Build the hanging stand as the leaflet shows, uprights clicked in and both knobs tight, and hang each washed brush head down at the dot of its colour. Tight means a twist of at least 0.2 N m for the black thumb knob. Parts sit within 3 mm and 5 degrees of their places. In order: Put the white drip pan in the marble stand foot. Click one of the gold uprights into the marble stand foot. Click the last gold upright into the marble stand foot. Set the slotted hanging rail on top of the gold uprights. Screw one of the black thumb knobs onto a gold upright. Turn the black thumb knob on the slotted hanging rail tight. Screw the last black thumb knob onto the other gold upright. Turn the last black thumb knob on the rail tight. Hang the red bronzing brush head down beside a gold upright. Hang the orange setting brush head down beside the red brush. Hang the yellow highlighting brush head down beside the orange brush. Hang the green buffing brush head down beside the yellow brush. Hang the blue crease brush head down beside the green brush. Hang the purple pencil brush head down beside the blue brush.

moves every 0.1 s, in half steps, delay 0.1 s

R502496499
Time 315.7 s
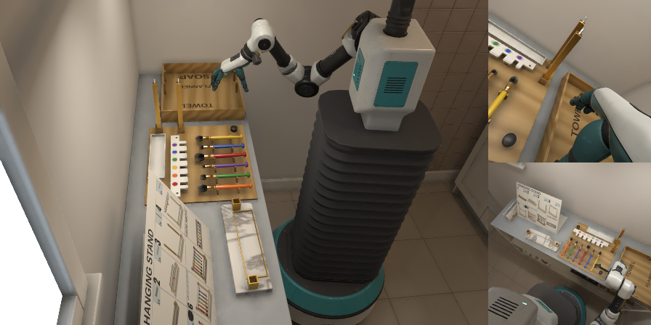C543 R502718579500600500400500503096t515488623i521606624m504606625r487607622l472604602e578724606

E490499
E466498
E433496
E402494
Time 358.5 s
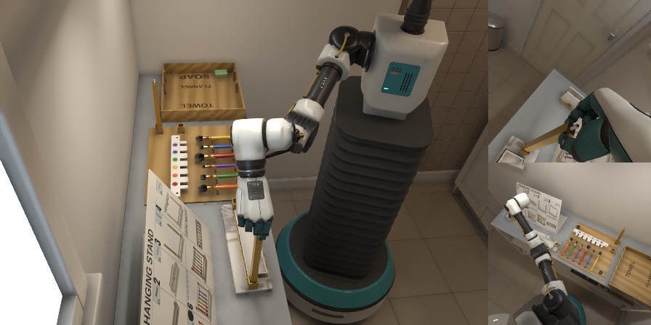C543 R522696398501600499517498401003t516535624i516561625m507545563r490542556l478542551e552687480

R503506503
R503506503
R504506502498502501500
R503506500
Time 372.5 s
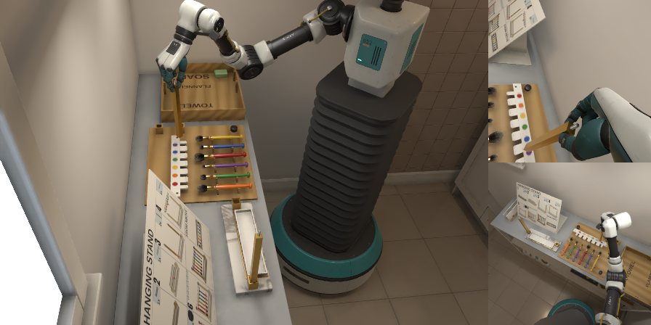C543 R463687526500600500450500413002t515536624i516562625m507545563r490542556l478542551e518694583

R555498434498444499500
R535496460500464500500
R518496483500482500500
R507496495
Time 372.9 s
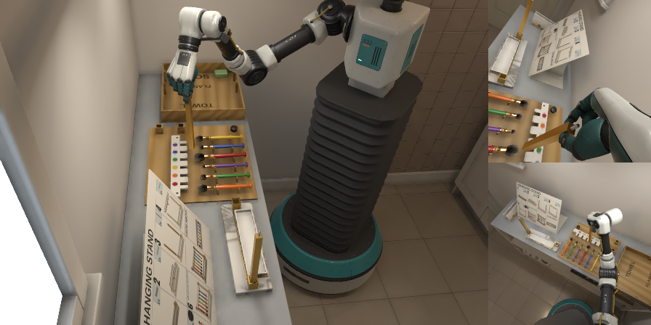C543 R471687515500600500478500402003t515536624i516562625m507545563r490542556l478542551e520693574

hold
hold
B500500501
R504496500 B500500509
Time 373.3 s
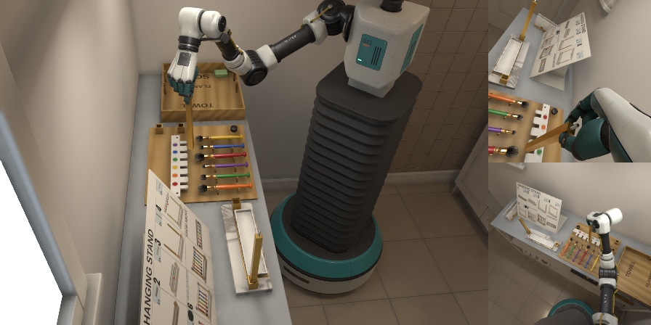C543 R471687515500600500478500402003t515536624i516562625m507545563r490542556l478542551e520693574

B499500524
B499500539
B499500552
B498499562
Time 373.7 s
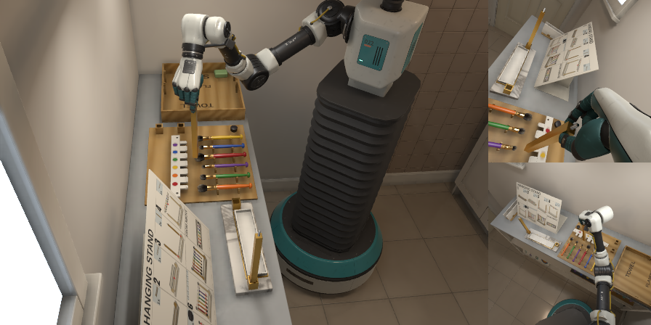C543 R479687499500600500489500401003t515536624i516562625m507545563r490542556l478542551e521693563

Rt502510497r500501500 B498499567
B498500567
B498500562
B499500551
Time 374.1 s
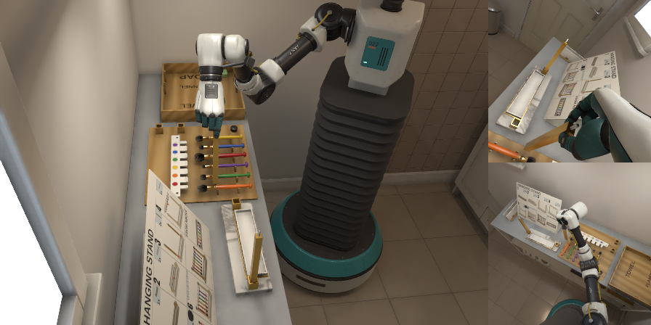C543 R498687471500600500509500400003t516536624i516562625m507545563r490543556l478542551e527693542

B499500538
B499500523
hold
hold
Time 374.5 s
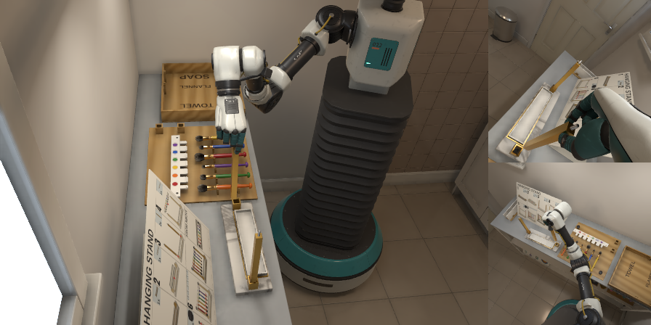C543 R507687462500600500517500401003t516536624i516562625m507545563r490543556l478542551e530693535

hold
hold
hold
R505500506
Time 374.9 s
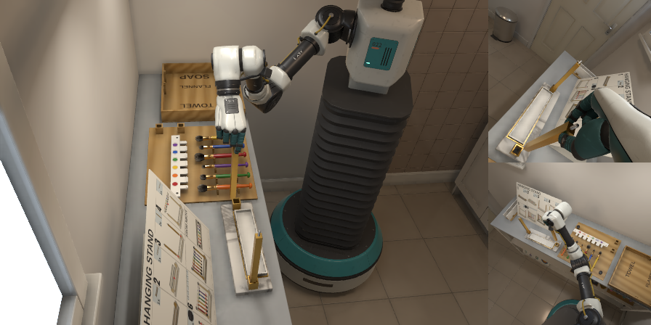C543 R507687462500600500517500401003t516536624i516562625m507545563r490543556l478542551e530693535

R509504511499500498500
R512510518
R513514523496502498500
R514518520
